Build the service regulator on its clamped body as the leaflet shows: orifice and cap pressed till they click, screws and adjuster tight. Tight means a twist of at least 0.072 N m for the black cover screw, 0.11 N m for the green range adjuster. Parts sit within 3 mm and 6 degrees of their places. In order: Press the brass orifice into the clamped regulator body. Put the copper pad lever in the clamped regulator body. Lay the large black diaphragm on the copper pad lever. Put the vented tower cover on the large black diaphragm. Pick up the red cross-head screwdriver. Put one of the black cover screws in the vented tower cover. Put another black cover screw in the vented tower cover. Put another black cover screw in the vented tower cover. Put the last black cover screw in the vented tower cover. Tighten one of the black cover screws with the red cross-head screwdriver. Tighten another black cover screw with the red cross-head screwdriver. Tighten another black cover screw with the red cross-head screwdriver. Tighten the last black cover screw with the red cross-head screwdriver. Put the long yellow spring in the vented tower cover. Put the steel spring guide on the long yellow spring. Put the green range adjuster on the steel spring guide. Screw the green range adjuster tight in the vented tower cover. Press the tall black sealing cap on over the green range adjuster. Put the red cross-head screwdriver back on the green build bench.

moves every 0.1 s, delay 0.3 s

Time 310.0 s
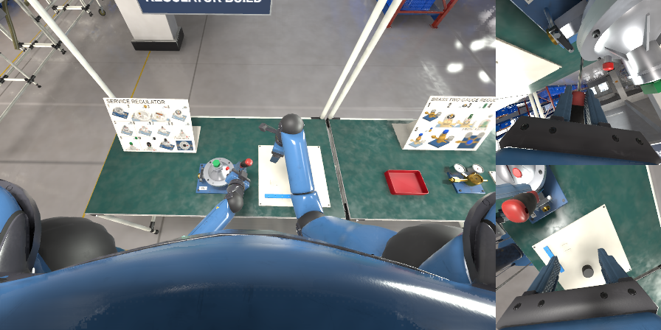C563 R537682353493599514534489593072e551648268 L493699348510547588423448537026e438650237

R540537493497500498500
R538538494496500498500
R536539494496500497500
R533537495496500497500
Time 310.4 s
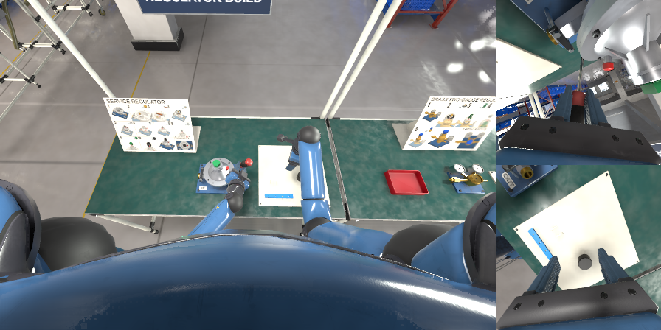C563 R555698350496599509534493594072e555649265 L493699348510547588423448537026e438650237

R528533496496500498500
R519525498497500498500
R512516499498500498500
R506507500
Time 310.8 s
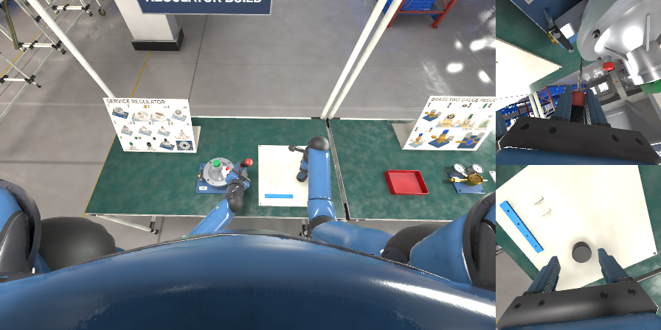C563 R570715347498600502534498594072e558648267 L493699348510547588423448537026e438650237

hold
hold
hold
hold
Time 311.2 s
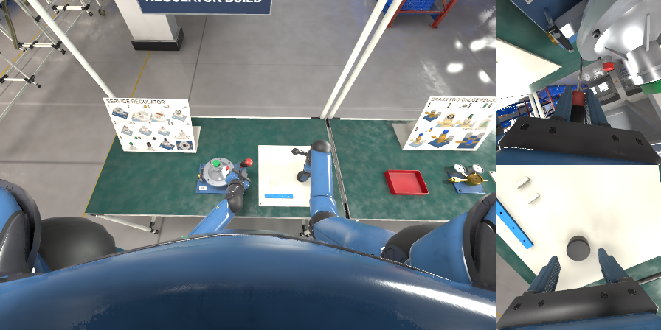C563 R573720347500600500534500594072e559647269 L493699348510547588423448537026e438650237

R499510500
R499520500499500500500
R499523500
R500521501
R500517500
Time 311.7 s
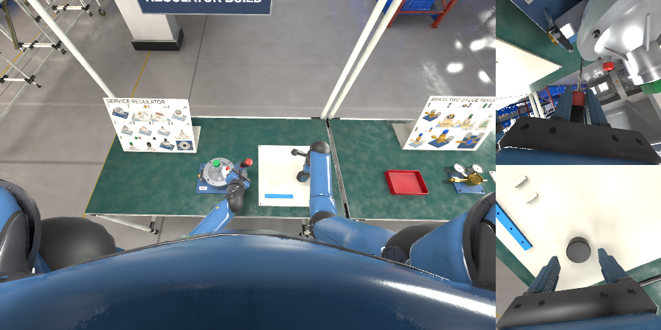C563 R573724347500600500534500594072e559647270 L493699348510547588423448537026e438650237

R500511500
R500504500
hold
hold
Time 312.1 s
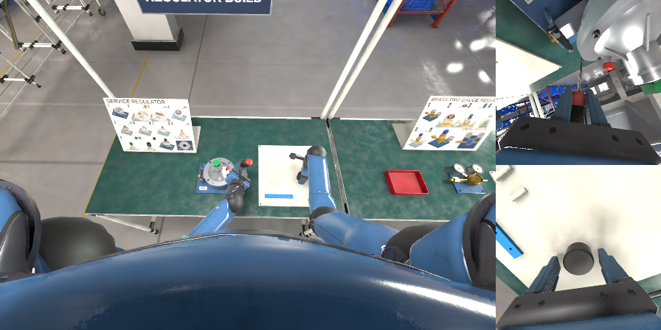C563 R573732347500600499534501594072e559646273 L493699348510547588423448537026e438650237

hold
R500500500500500500460
R500500500500500500460
R500500500500500500460
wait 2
R500499500500500500460
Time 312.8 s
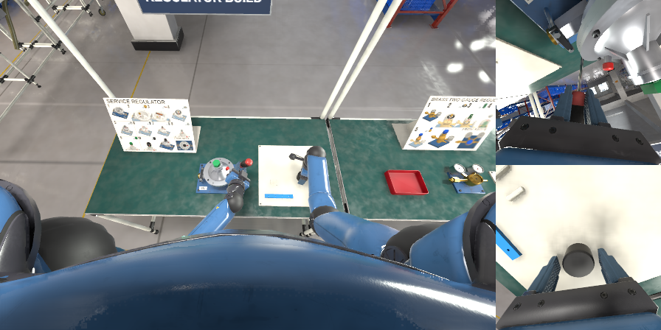C563 R573732347500600499534500594072e559646273 L493699348510547588423448537026e438650237

R500499500500500500490
R500500500500500500490
R500500499500500500490
hold
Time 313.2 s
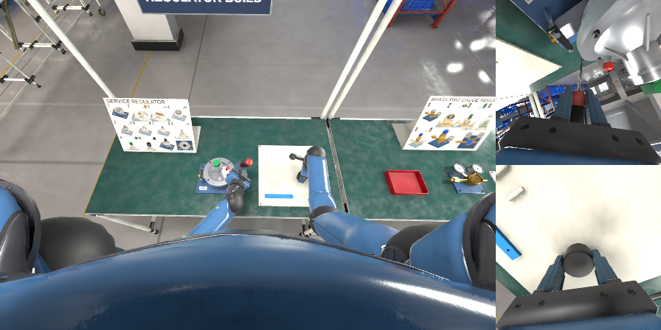C563 R573732347500600499534501594052e560646273 L493699348510547588423448537026e438650237

hold
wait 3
R499487501501500500500
R498472501502500501500
R493460502504500503500
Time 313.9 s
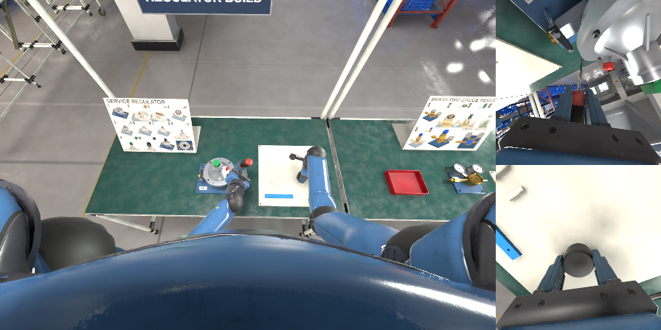C563 R573732347500600499534501594051e559646273 L493699348510547588423448537026e438650237

R488453503506500504500
R482451504507498504500
R477453506506497504500
R472455507505496503500
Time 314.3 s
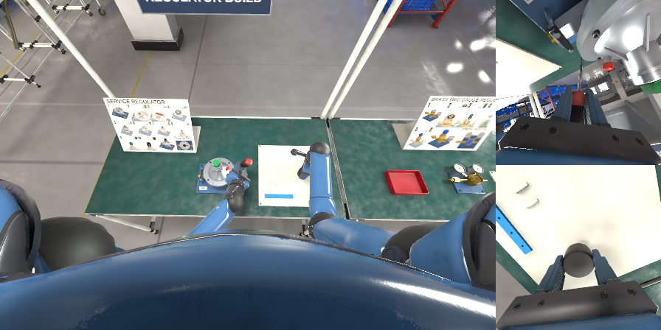C563 R570716348497600506534495594051e558648266 L493699348510547588423448537026e438650237

R468457507505495502500
R465460507505495502500
R462462507504495502500
R460464507504495502500
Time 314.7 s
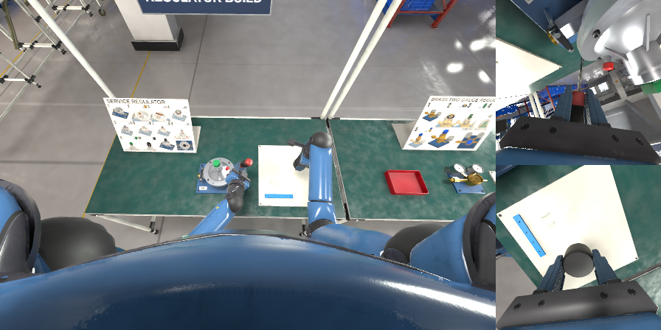C563 R558696351492599515528488595051e556649264 L493699348510547588423448537026e438650237

R458466506504495502500
R456469505503495501500
R455473504502495500500
R453477502501494500500
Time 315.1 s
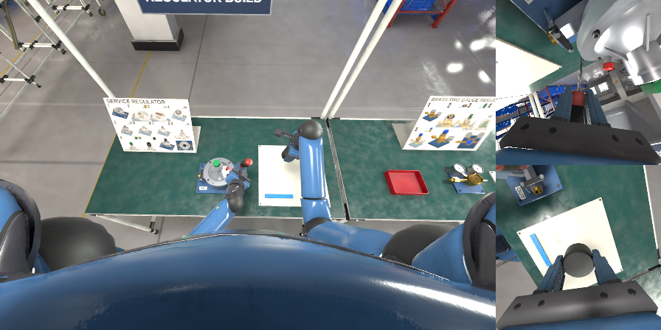C563 R541680354489597521521482596051e553648267 L493699348510547588423448537026e438650237

R451480500501494500500
R450484499501495499500
R449488497500495499500
R448494495498494498500
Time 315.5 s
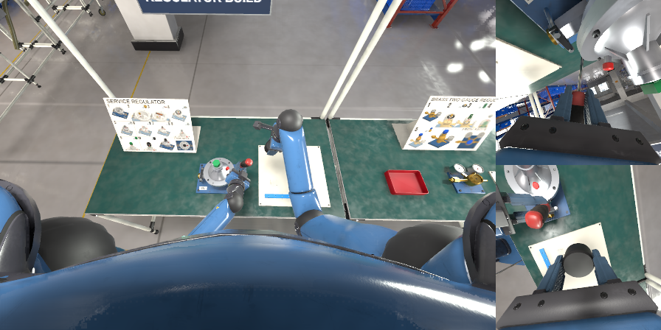C563 R517668356488597522512479597051e546646273 L493699348510547588423448537026e438650237

R448499493498494497500
R449505491497493497500
R451510490496493497500
R452516490494494496500
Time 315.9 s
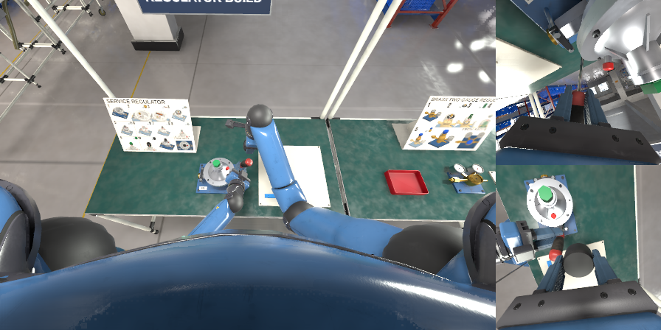C563 R497666354490598519504481598051e536643278 L493699348510547588423448537026e438650237

R455520490493495495500
R462524491493497496500
R470525492493499496500
R480521495494500497500
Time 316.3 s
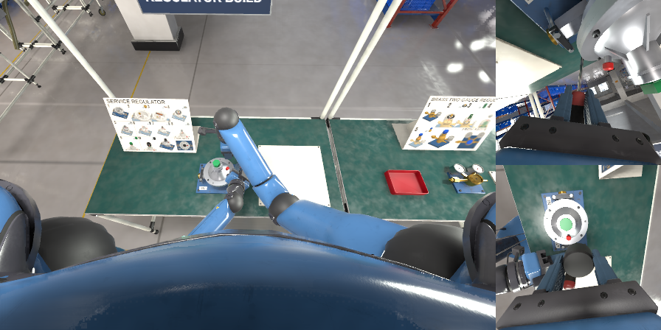C563 R476673350495599510494490599051e525637283 L493699348510547588423448537026e438650237

R489515498496500498500
R496508499
hold
hold
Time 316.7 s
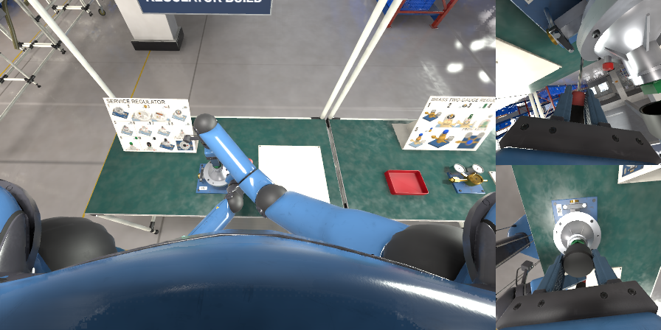C563 R466683347500600501493499600051e518631286 L493699348510547588423448537026e438650237

hold
hold
R500510500499500500500
R499520500
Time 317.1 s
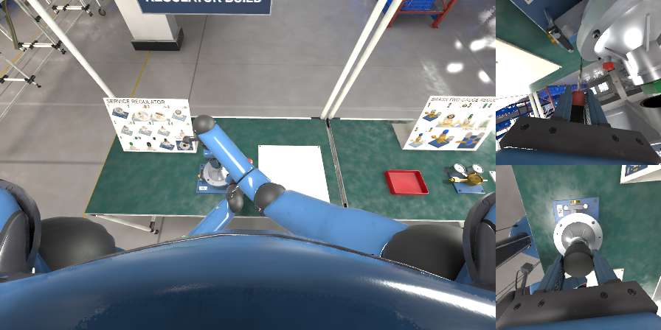C563 R466683347500600501493499600051e517631287 L493699348510547588423448537026e438650237

R499519500
R500514500
R500511500
R500509500
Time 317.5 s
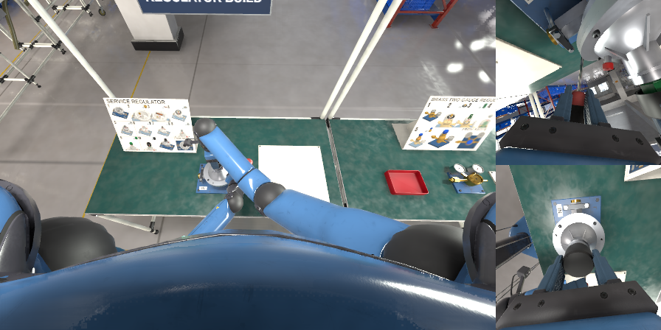C563 R465690347500600499493501600051e517631287 L493699348510547588423448537026e438650237

R500508500
R500507500
hold
hold
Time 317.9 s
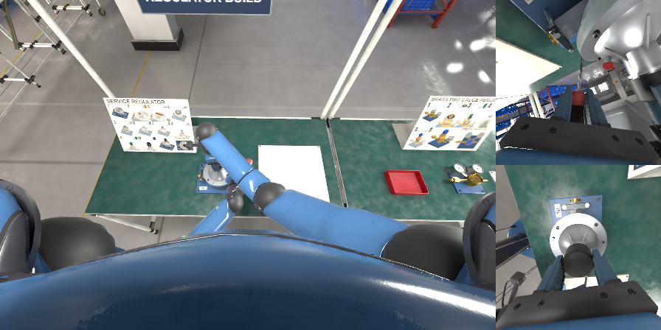C563 R465694348500600500493500600051e517631287 L493699348510546588423448537026e438650237

R500506500
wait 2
R500502500
R500499500
R500498500
hold
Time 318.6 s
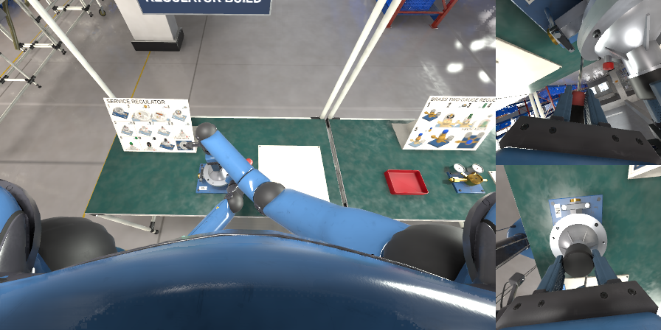C563 R465694348500600500493500600051e517631288 L493699348510546588423448537026e438650237

hold
R500498500500500500521
hold
hold
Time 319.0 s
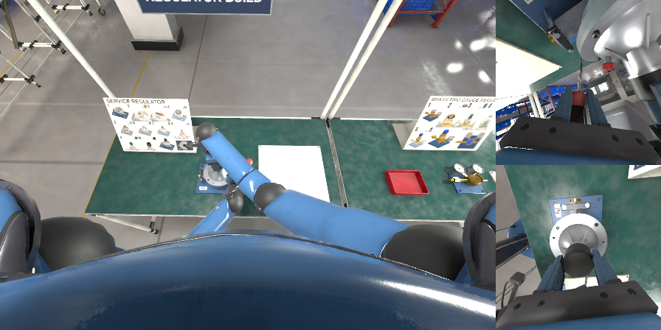C563 R465694347500600500493500600051e517631287 L493699348510547588423448537026e438650237

hold
hold
hold
hold
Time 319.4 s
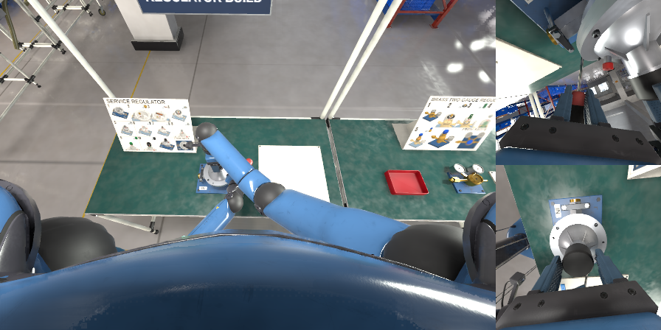C563 R465693348500600500493500600073e517631287 L493699348510547588423448537026e438650237

hold
R500486500 L496499495496498502500
R500472499 L492500490491495502500
R500463499 L488502484488489496500
R500461498 L487504480487483489500
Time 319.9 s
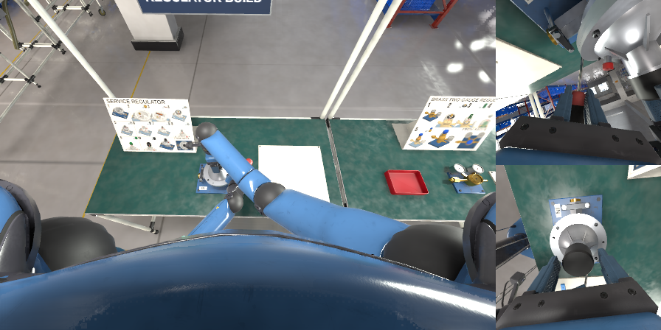C563 R465691347500600499493501600072e517631287 L493699347510548587423448537026e438650236

R499468498 L485507475486479485500
R498479497 L483508471486477484500
R498489498 L480511467486475485500
L479516465485474485500
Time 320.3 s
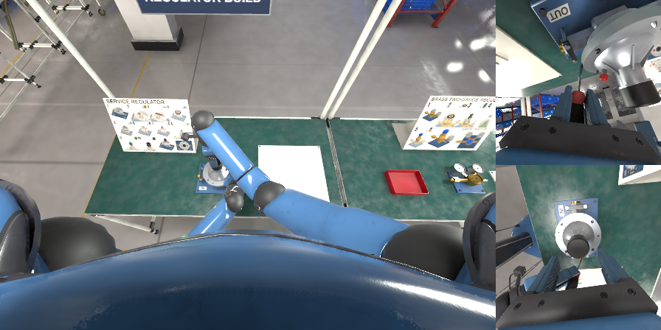C563 R465675347500600500493500600072e516631287 L488700340502563578409469528026e435650234

R499501501500500500500 L477516465486472486500
R499501501 L473520463485471487500
L477514470490472486500
L477513470492472487500
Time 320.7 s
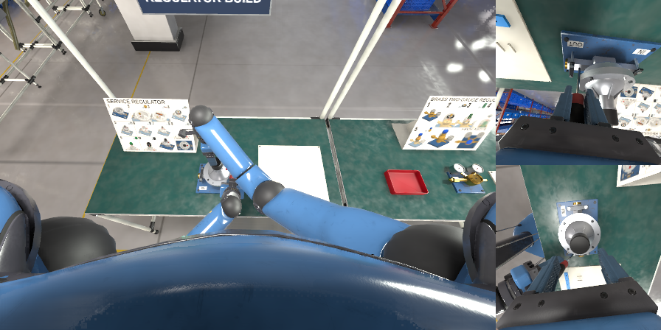C563 R465673347500600500493500600072e516630288 L480705326492577564400495494026e431648231

L476512472494471487500
L474511476495471488500
L472511482495471489500
L469513486495470489500
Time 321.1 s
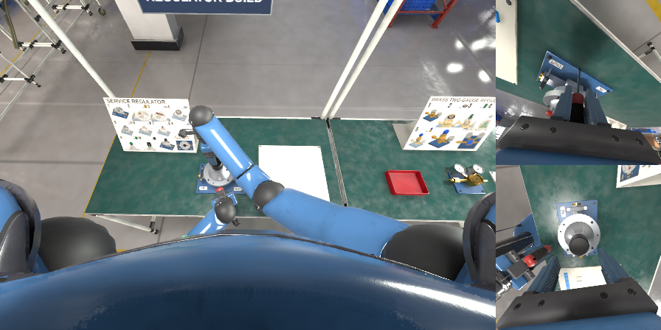C563 R465673347500600500493500600072e516630287 L470711312485587548413512452026e427646224

L464518490494470491500
L462521495492470492500
L462519503493469491500
L463513512496469492500
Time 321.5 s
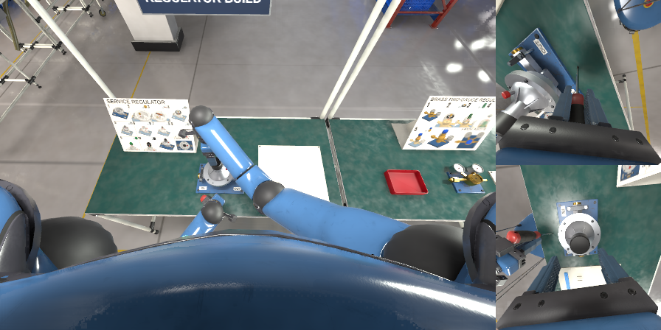C563 R465673347500600500493500600072e516630288 L455715308483591537451525416027e429644217

L463508518498470492500
L462506523500470492500
L461506527501470493500
L461506531501470493500
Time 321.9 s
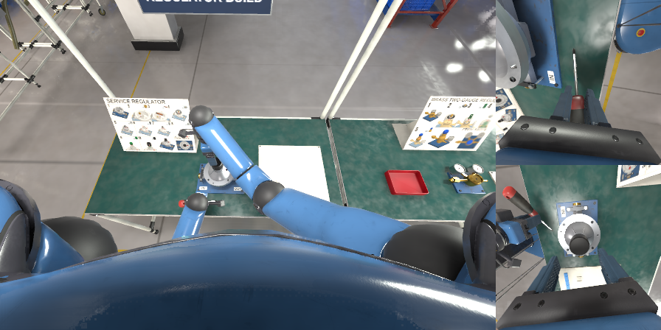C563 R465673347500600500493500600072e516630287 L442720312483595525492524403026e444647219

L460504536502470492500
L460503538503469492500
L461503538503469493500
L462503535502470493500
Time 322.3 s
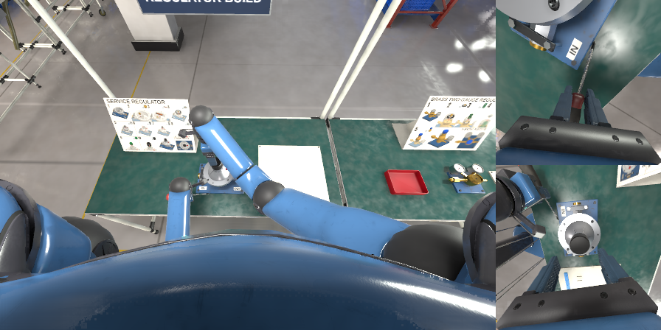C563 R465673347500600500493500600072e516630288 L425723325486598517538521410027e448651238

L462502532501470493500
L463502529501470492500
L464502526501470492500
L466502522501470492500
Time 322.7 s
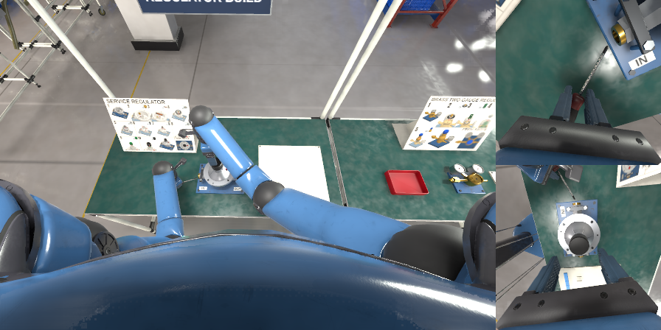C563 R465673347500600500493500600072e516630287 L408725340490599514578516439027e442650259

L470502516501473493500
L474502511500477494500
L480501507501485495500
L486499504502493497500
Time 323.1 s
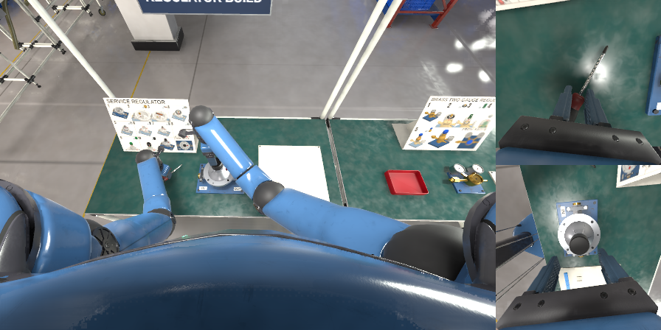C563 R465673347500600500493500600072e516630287 L393727350497599512598505479027e431645276

L493499501501497499500
hold
hold
hold
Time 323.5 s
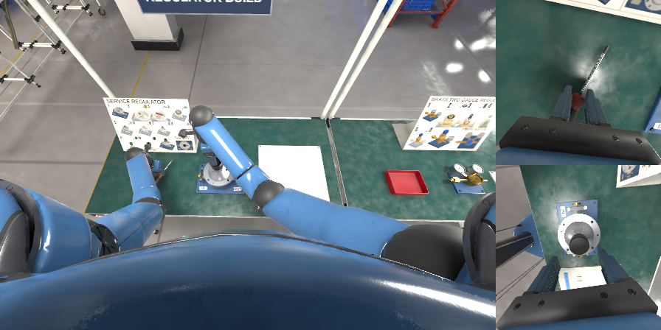C563 R465673347500600500493500600072e516630287 L386727352501599513600500495027e425642281

hold
hold
L501500500
hold
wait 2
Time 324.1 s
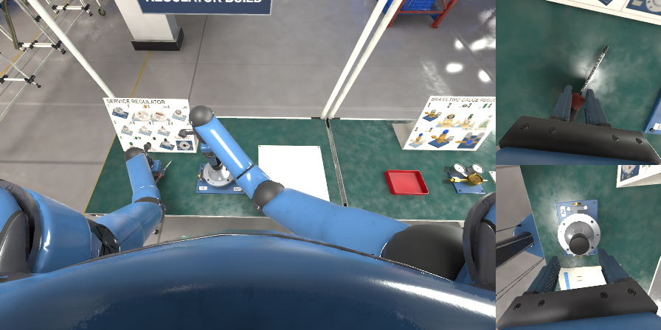C563 R465673347500600500493500600072e516630287 L386727352501599513600500495027e426642281

L500507500
L500514500
L500514500
L500510500
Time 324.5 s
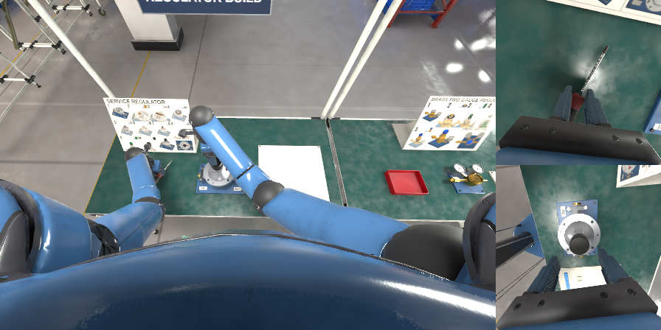C563 R465673347500600500493500600072e516630288 L386729352501599512600500495027e425642281

L500507500
L500505500
L500503499
hold
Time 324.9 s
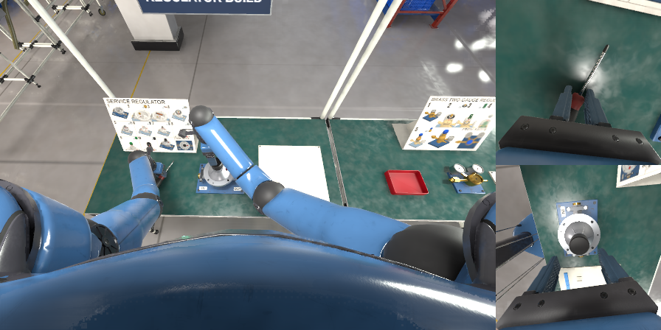C563 R465673347500600500493500600072e516630287 L387734352501599513600500495027e424640284

hold
hold
L499500500
hold
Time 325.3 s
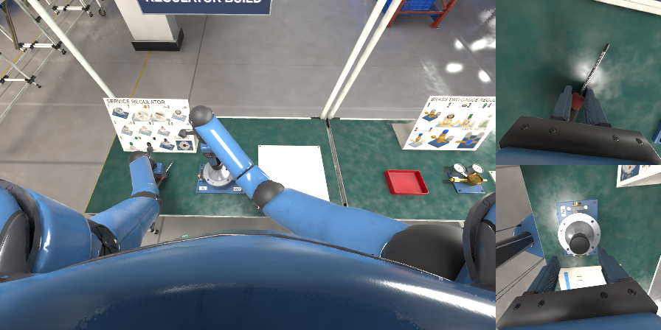C563 R465673347500600500493500600072e516630288 L386734353500599513600500495026e423640285

hold
L500500500
L500499500
hold
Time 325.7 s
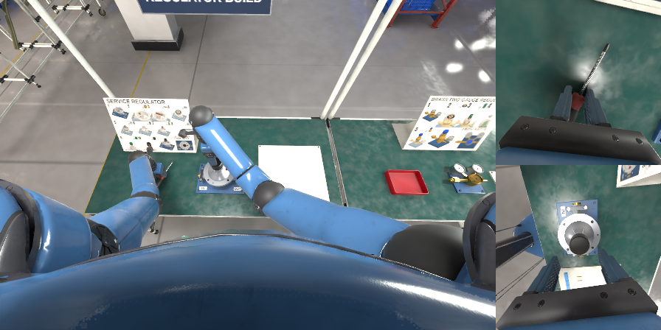C563 R465673347500600500493500600072e516630288 L386734353500599513600500495026e423640284

hold
hold
hold
L500500500500500500520
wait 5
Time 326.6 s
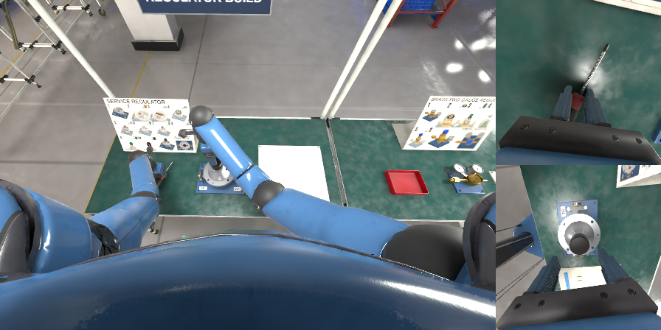C563 R465673347500600500493500600072e516630288 L386734353501599513600500495038e423640285

hold
L501499499
hold
hold
hold
